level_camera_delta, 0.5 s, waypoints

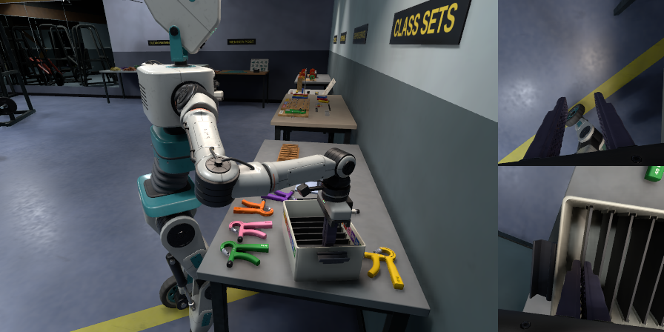R 211 519 607, 0 100 0, -3 0 100, 3. L -212 399 1551, 0 100 0, 99 0 -17, 40. Base. Camera 606, 0 40 92, 100 1 0

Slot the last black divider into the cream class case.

R500531500501500499512 L500500500 B500500500
